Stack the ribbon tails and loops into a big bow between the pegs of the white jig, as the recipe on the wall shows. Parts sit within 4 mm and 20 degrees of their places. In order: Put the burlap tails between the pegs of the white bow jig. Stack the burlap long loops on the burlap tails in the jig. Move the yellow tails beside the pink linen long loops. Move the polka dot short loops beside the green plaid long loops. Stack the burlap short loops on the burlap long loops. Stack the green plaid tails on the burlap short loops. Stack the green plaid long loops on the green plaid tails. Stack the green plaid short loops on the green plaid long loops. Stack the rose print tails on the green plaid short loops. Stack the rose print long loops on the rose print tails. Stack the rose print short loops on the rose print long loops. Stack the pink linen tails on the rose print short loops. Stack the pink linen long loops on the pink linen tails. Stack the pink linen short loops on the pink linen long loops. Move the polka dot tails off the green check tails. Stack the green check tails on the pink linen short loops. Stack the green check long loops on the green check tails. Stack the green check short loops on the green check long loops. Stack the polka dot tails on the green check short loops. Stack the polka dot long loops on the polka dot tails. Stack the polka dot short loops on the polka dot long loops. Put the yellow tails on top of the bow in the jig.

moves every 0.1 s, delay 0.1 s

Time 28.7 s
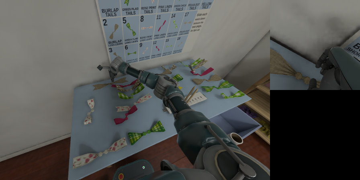C549 R454629389483598493465501594016t517525607i517568607m506544574r490540567l478539560e538581320 E483549

R501501498
R505510497
R509518497500500499500e506506498
R508521497e504506498
R504517498
R501512498
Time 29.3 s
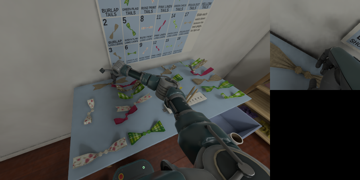C549 R457635388484598493465501594016t517525607i517568607m506544574r490540567l478539560e540583320 E483549

R499506498
R499502498
hold
hold
hold
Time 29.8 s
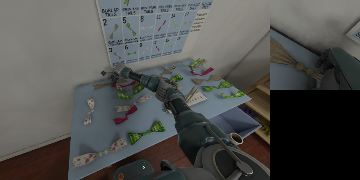C549 R457639388484598493465501594016t517525607i517568607m506544574r490540567l478539560e540584319 E483549

hold
hold
R500499499
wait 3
R499500499
R499502499
R499504499
R500504498
R499504498
